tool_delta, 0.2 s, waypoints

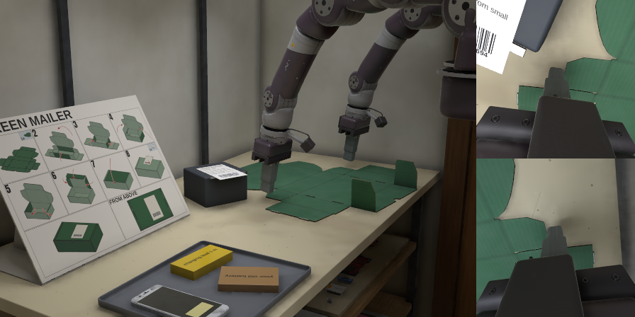R 326 420 1696, -11 99 9, 64 0 77, 0. L 70 420 1384, -12 99 10, 64 0 77, 0. Base. Camera 455, 0 24 97, 100 0 0

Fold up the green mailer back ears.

R498500514500500500500 L497499514500500500500 B500500500
